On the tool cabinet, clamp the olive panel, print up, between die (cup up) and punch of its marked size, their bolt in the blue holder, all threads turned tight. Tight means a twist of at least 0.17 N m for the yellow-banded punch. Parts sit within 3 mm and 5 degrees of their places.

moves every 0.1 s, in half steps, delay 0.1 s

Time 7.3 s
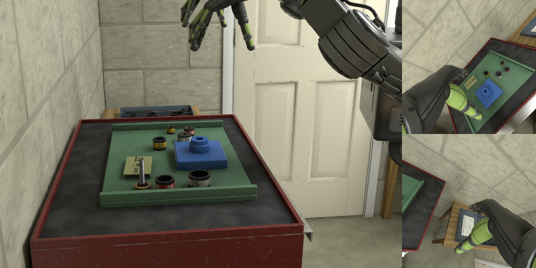C519 R505540624499600500401499517096t515488623i521606624m504606625r487607622l472604602e582529663 L514542516500600499599500483096t515512623i521394624m504394625r487393622l472396602e566532451

hold
hold
hold
hold
hold
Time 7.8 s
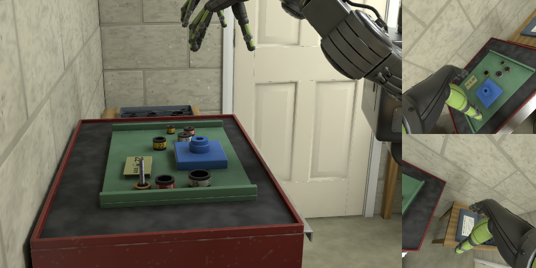C519 R505541623499600500401499517096t515488623i521606624m504606625r487607622l472604602e582529662 L514542516500600500599500483096t515512623i521394624m504394625r487393622l472396602e566532451

hold
hold
hold
Li501500500r500511501l500502501
Li502500500m501500500r500542494l502524507
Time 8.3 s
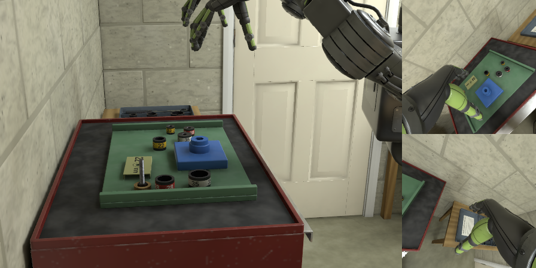C519 R505540623499600500401499517096t515488623i521606624m504606625r487607622l472604602e582529662 L514542515500600500599500483096t515512623i521394624m504394625r487393622l472396602e566532451

Lm502500500r502564467l506554496
Li502500500r503553448l507562468
Lr502525452l504540454
Ll502513464
L502498501
